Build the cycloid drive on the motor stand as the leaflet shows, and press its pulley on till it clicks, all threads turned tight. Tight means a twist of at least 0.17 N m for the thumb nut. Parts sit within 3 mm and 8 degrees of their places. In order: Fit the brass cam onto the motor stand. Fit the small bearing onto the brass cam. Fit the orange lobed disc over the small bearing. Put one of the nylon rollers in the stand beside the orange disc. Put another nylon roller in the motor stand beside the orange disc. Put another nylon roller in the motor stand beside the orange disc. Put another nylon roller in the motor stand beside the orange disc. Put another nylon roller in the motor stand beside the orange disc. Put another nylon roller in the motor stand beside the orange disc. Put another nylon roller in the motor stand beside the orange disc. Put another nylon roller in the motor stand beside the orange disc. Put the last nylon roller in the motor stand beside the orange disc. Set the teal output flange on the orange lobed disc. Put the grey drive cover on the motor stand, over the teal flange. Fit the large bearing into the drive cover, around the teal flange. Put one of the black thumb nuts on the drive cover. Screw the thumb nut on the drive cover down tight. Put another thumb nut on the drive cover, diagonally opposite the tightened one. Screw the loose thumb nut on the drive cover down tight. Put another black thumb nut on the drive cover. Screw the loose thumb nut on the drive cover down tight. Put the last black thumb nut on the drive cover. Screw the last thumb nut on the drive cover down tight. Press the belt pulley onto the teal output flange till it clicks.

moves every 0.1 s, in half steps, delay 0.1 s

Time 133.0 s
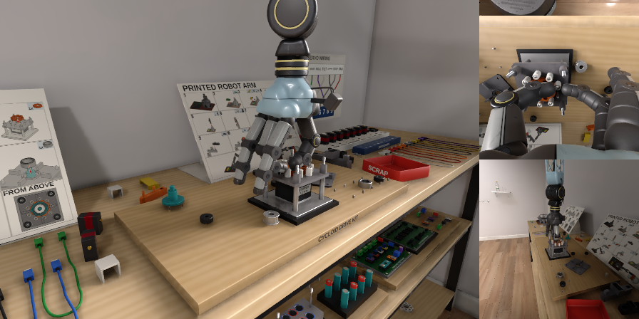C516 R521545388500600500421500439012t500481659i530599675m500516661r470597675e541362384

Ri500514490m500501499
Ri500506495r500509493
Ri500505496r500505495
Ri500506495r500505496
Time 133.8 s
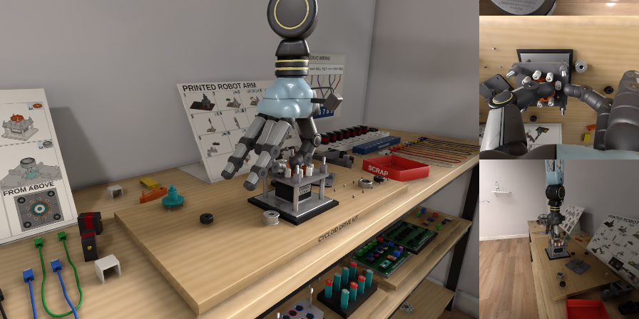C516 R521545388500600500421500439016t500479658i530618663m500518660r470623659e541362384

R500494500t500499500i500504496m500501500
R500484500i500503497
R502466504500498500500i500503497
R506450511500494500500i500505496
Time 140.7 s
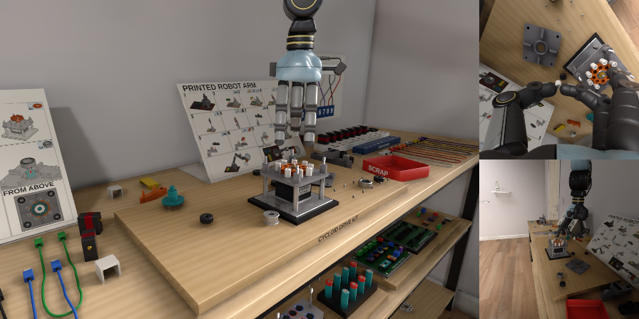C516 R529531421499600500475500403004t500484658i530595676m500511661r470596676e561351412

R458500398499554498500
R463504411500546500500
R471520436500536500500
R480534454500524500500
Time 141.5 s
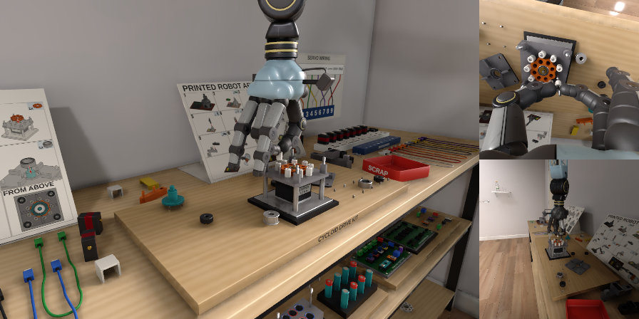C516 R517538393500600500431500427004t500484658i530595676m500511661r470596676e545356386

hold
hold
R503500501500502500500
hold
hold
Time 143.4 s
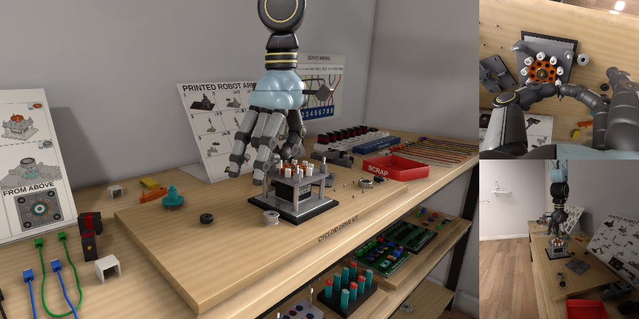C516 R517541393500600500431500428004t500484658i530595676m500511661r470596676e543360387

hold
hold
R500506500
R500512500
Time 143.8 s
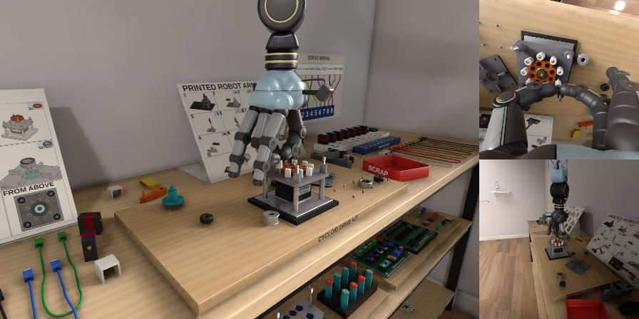C516 R517541393500600500431500428004t500484658i530595676m500511661r470596676e543360387

R500516500
R500514500
R500510500
hold
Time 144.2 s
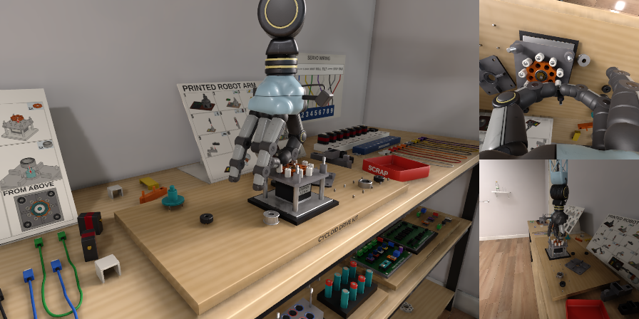C516 R517544393500600500431500428004t500484658i530595676m500511661r470596676e542362387

hold
hold
Rt500504497m500494497
Rt500499500m500499500
Rm500501500
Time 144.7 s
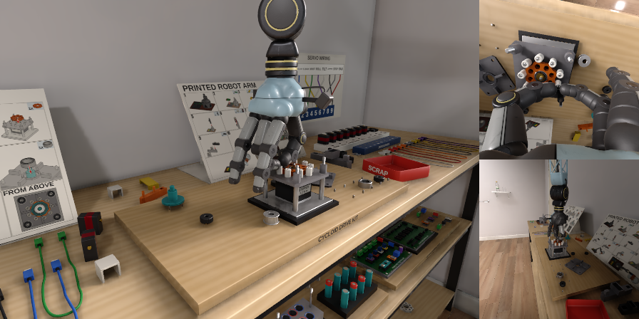C516 R517545393500600500431500428004t500484658i530595676m500511661r470596676e542363387

Rt500499500
Rt500499500i500502499m500502500r500502499
Rt500496500i500516492m500506500r500515492
Rt500495500i500519489m500507500r500522487
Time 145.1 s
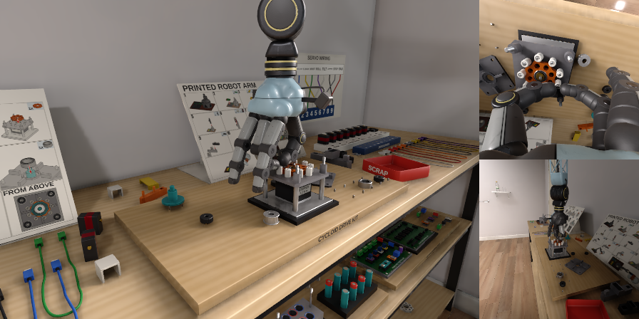C516 R517545393500600500431500428006t500483658i530595676m500512661r470596676e542363387

Rt500497500i500516490r500520487
Ri500512491r500512491
Ri500512491r500509493
Ri500509492r500506495
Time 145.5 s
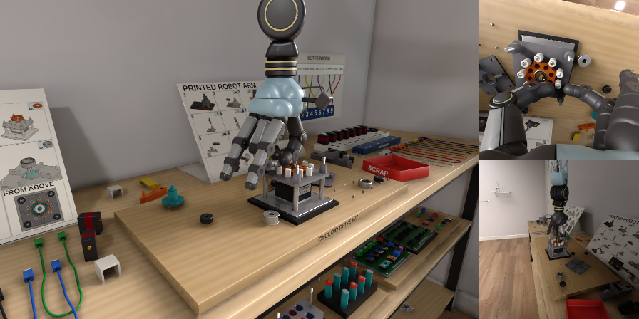C516 R517545393500600500431500428016t500479658i530615665m500519661r470618663e542363387

Ri500506495r500504496
Rr500502498
Ri500504496
Ri500502498m500500499
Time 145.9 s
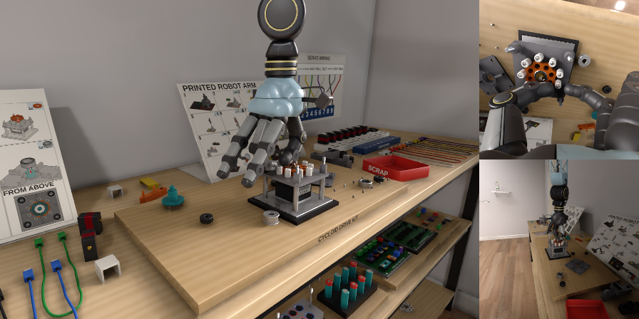C516 R517545393500600500431500428017t500479658i530623659m500519661r470624658e542363387

R500498500t500499499i500502498m500501499
R500490500t500495500i500503497m500505500
R500480500
R496464500500498500500
R487452500500496500500m500501500
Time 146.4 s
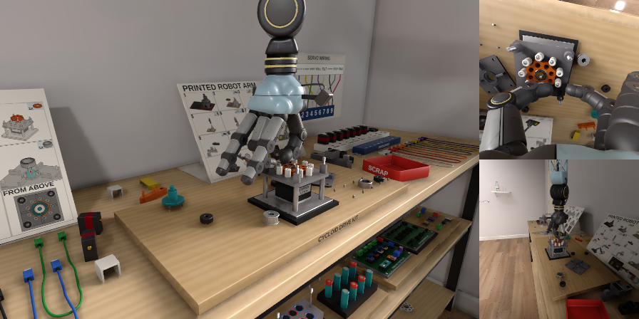C516 R517543393500600500431500428023t500476658i530622659m500522660r470624657e543361387

R464458501500490500500e511470490
R446476501500484500500e500494491
R420498501500476500500e489520497
R403512501500472500500e483538502
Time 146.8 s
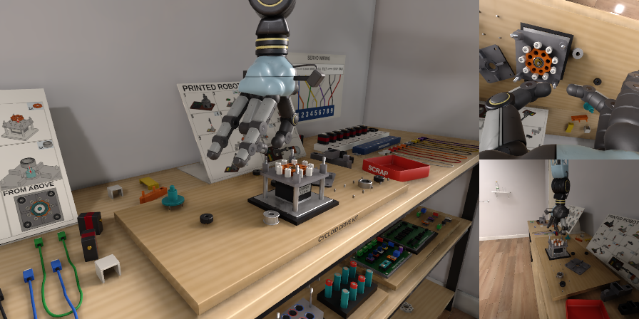C516 R511535393500600500436500423026t500474658i530622659m500523660r470624657e545356386

R392518500500468500500e478552505
R387520500500466500500e476560506
R384520502501466502500
R384522502499468503500
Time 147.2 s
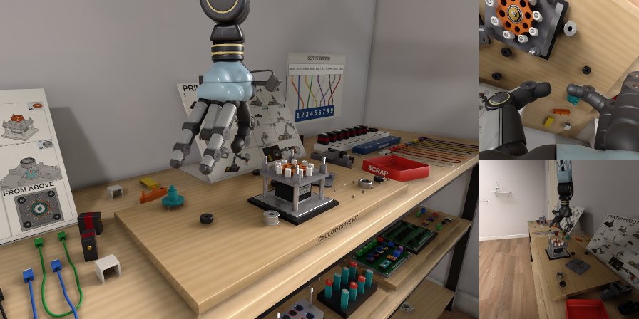C516 R490538394501600500454500411026t500474658i530622659m500523660r470624657e541365387

R393520502499470503500
R406520502501472502500
R429526499501478502500
R452536498499486503500
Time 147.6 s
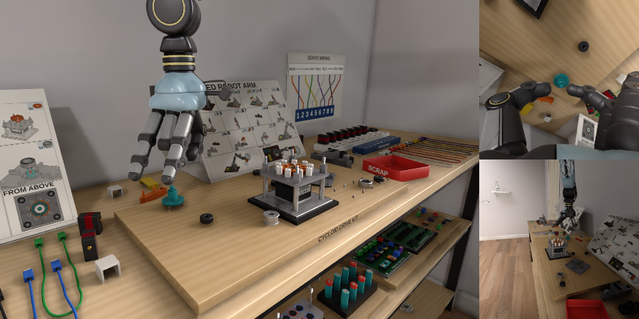C516 R468542394501600500475500403026t500474658i530622659m500523660r470624657e536380389

R476536501499494503500
R492526502
R500512500
R500504500501500502500
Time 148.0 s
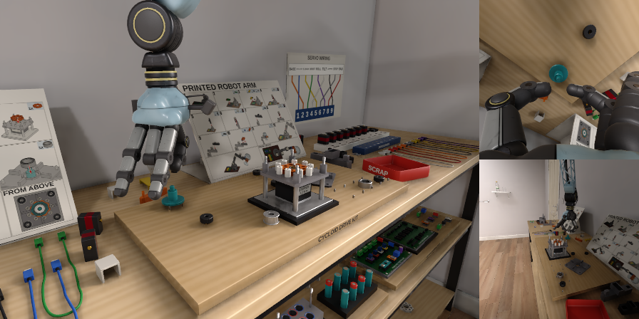C516 R461549394501600500481500402026t500474658i530622659m500523660r470624657e534390389

hold
hold
hold
R502506499
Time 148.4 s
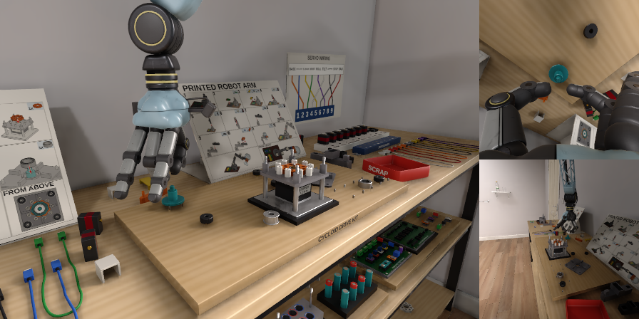C516 R461549394500600500481500402026t500474658i530622659m500523660r470624657e534391389

R502518499
R501532502
R501540502
R501534502
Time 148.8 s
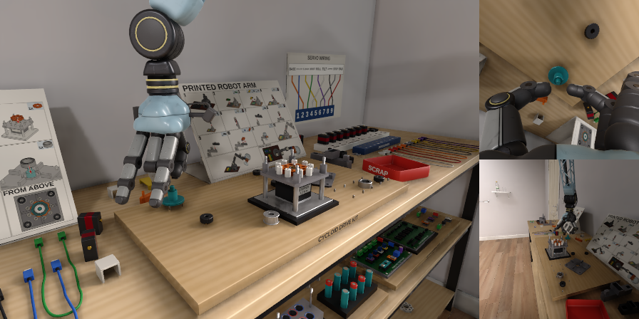C516 R461553394500600500481500402026t500474658i530622659m500523660r470624657e534394389

R502524499
R500510500
hold
R500500500
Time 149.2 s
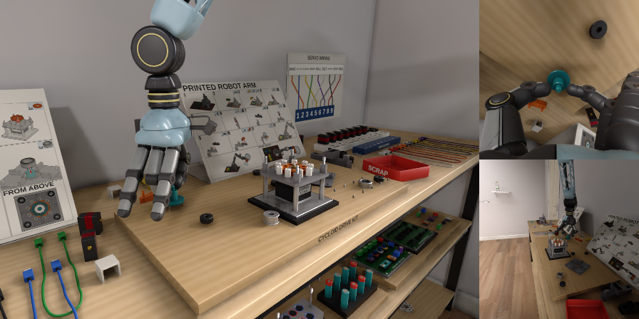C516 R461558394500600500481500402026t500474658i530622659m500523660r470624657e533398389

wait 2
Rt500505500i500502498m500496500
Rt500506500m500495500
R501500502m500495500
Rt500504500i500503497m500495500
Rt500503500m500495500
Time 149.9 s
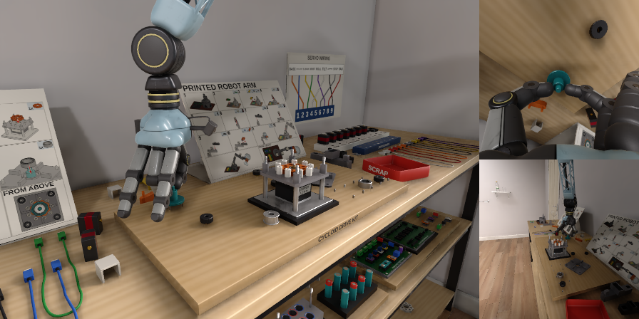C516 R461558394500600500481500402017t500479658i530621660m500519660r470624657e533399389

Rt500498500m500495500
Rt500501498i500503498m500495497r500498502
Ri500501499r500495504
Rt500505498i500499501m500495497r500493505
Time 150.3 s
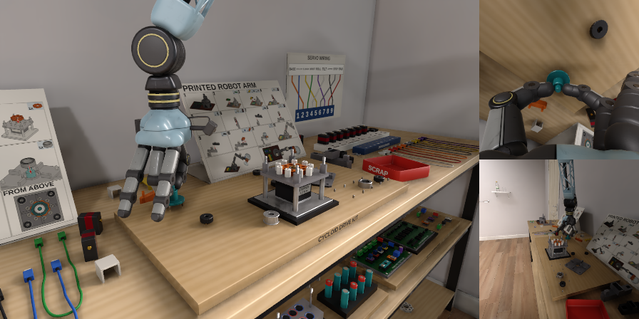C516 R461558394500600500481500402013t500479658i530622660m500515660r470624658e533398389

Ri500496503r500494505
Rt500504499r500496504
Rr500497503
Ri500496503
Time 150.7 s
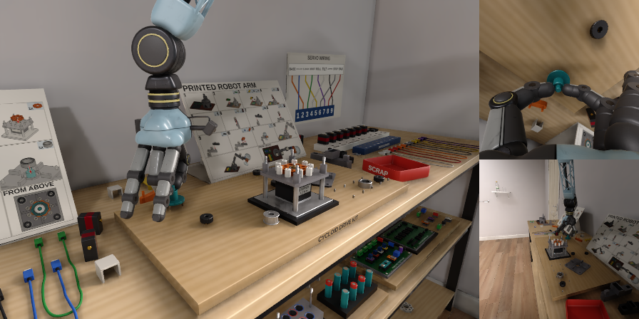C516 R461558394500600500481500402012t500480658i530618662m500515660r470617663e533398389

R500500500r500501499
R500490500
R502478499r500501499
R513460500i500499501r500499501
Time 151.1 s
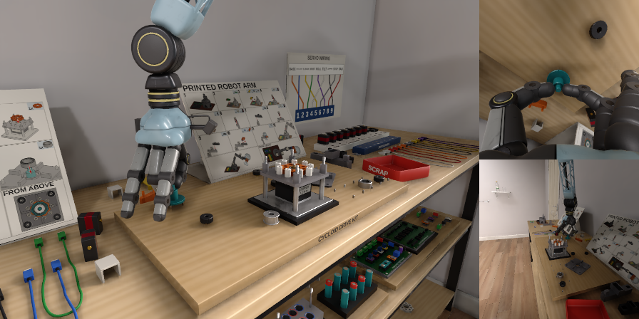C516 R461557394500600500481500402012t500480658i530615665m500515660r470617663e533398389

R530448500500502500500t500504498i500498502m500494497r500497502
R558442503500508500500t500505498i500497502m500493497
R581442505500512500500t500505497i500499501m500492496
R599438505499512498500t500506497m500491496r500496503
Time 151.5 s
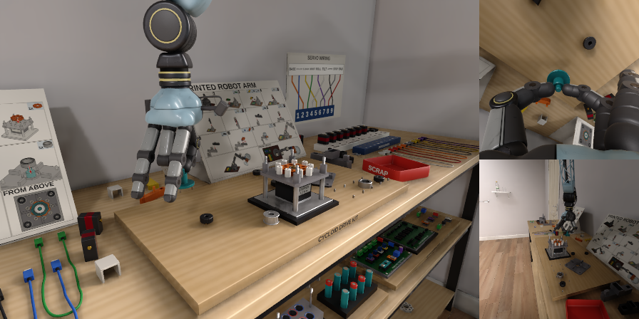C516 R469547394499600500478500403012t500480658i530612667m500515660r470614666e535386389

R608434504499512498500i500499500m500490496r500494504e534394500
R610432503499514498500t500507496i500500499m500490495e538394496
R612434502499514498500i500499500m500489494r500496502
R615444503499514498500t500508496i500494504m500488494r500496502
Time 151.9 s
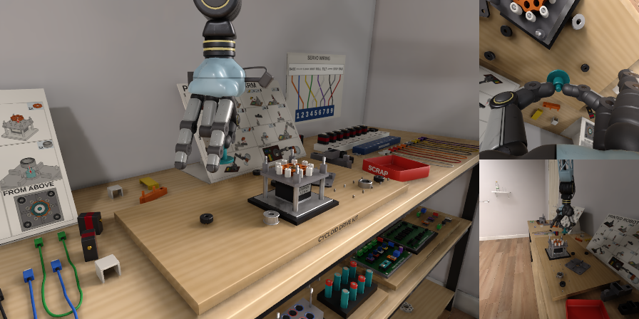C516 R491534395499600500469500405012t500480658i530612667m500515660r470609669e542364389

R620456505499514498500t500509495i500492505m500487493r500495503
R620476505498516496500i500492505m500486493r500494503
R610492503500514496500t500510495i500494503m500485492r500494503
R585516503501510497500i500494503r500495503
